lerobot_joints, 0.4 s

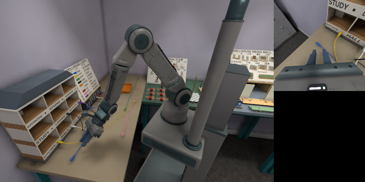R joints -52 34 -8 129 -36 -31 20, 397 413 878, 29 63 -72, 91 -41 1, 22. Torso joints 516. Base. Camera -57 652 1426, 45 -75 -49, -86 -52 2
{"j1.pos": -51.7, "j2.pos": 34.1, "j3.pos": -7.9, "j4.pos": 128.6, "j5.pos": -36.0, "j6.pos": -30.6, "j7.pos": 19.6, "grip.pos": 20, "t1.pos": 516.1, "forward.pos": 0.0, "left.pos": 0.0, "turn_left.pos": 0.0}

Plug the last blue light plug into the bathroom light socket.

{"j1.pos": -39.4, "j2.pos": 39.9, "j3.pos": 0.1, "j4.pos": 116.1, "j5.pos": -78.2, "j6.pos": -33.4, "j7.pos": 34.6, "grip.pos": 20, "t1.pos": 515.5, "forward.pos": -0.1, "left.pos": 0.0, "turn_left.pos": 0.0}
